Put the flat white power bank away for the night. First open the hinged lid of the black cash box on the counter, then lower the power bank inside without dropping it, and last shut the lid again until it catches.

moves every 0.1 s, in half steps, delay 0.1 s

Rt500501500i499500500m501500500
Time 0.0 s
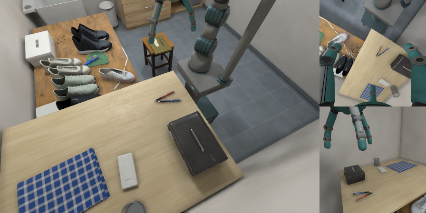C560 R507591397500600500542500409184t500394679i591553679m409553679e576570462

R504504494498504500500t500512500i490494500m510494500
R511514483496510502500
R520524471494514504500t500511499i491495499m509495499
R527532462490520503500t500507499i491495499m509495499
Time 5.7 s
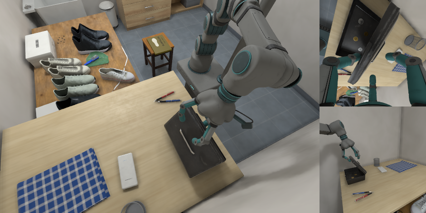C560 R530628303471595487413468461083t500451679i545526679m455526679e572581415

R430502469t500499500
R440526474
R451536478t500497500
R459534483
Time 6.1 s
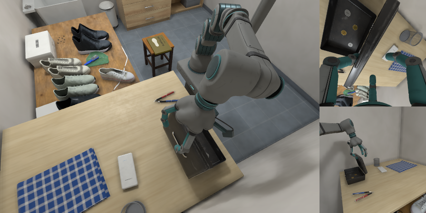C560 R514628295472595488413470462083t500450679i545526679m455526679e565590402

R465524485t500498500
R469512486
R477494488
R484478493498500502500
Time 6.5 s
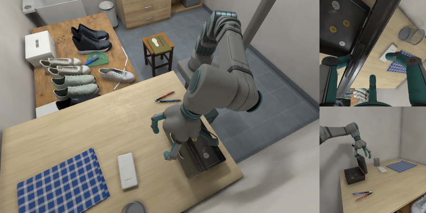C560 R506633292472595488413470462084t500448679i545526679m455526679e561594398

R490472495
R492478497
R494488498
R498496500
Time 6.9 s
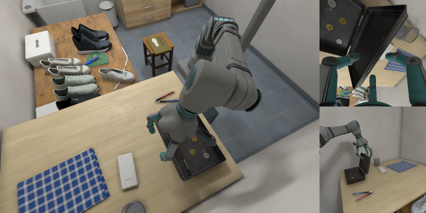C560 R504628291471595487413469462084t500448679i545526679m455526679e561596396

hold
hold
R499478510494496498500t500494500i505503500m495503500
R493454520490492495500t500492500i507504500m493504500
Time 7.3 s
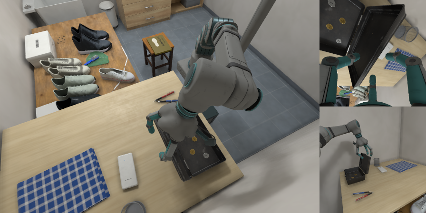C560 R504628291471595487413468462084t500448679i545526679m455526679e560596395

R472434524484486493500
R450440521481480489500
R425456511479480486500
R408490497479480486500
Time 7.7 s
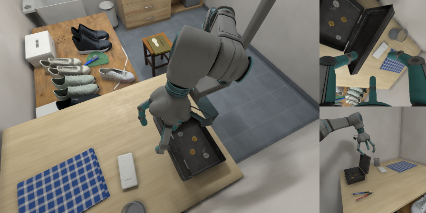C560 R498615295479594473415469457099t500440679i551530679m449530679e557590403

R407528487481480489500
R415548482483482491500
R427570479487486491500
R437580481491488491500
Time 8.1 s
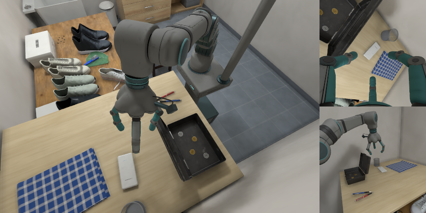C560 R479619292493590458420470449100t500440679i552530679m448530679e544596401

R447584482491490491500
R455592483493490491500
R463594483494490494500
R469594484494492494500
